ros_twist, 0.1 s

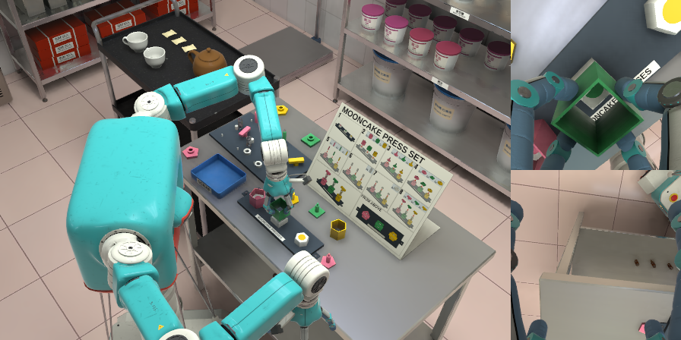R 431 -391 214, 0 0 -100, 0 100 0, 126, tips 0 -73 123, 72 0 123, 0 72 123, -72 0 123. L 419 88 83, 9 -8 -99, 61 -79 12, 40, tips 0 28 122, 26 0 122, 0 -26 122, -27 0 122. Base. Camera 313 -1009 1339, 2 71 -71, 100 -4 -1

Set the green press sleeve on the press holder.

right_twist: {linear: {x: 0.000, y: 0.000, z: 0.000}, angular: {x: 0.00, y: 0.00, z: 0.00}}
right_gripper: {position: 0.126}
right_thumb: {thumb_x: 0.000, thumb_y: 0.000, thumb_z: 0.000}
right_index: {index_x: 0.000, index_y: 0.000, index_z: 0.000}
right_middle: {middle_x: 0.000, middle_y: 0.000, middle_z: 0.000}
right_ring: {ring_x: 0.000, ring_y: 0.000, ring_z: 0.000}
left_twist: {linear: {x: -0.002, y: 0.007, z: -0.064}, angular: {x: 0.00, y: 0.00, z: 0.00}}
left_gripper: {position: 0.025}
left_thumb: {thumb_x: 0.000, thumb_y: 0.000, thumb_z: 0.000}
left_index: {index_x: 0.000, index_y: 0.000, index_z: 0.000}
left_middle: {middle_x: 0.000, middle_y: 0.000, middle_z: 0.000}
left_ring: {ring_x: 0.000, ring_y: 0.000, ring_z: 0.000}
cmd_vel: {linear: {x: 0.000, y: 0.000}, angular: {z: 0.00}}
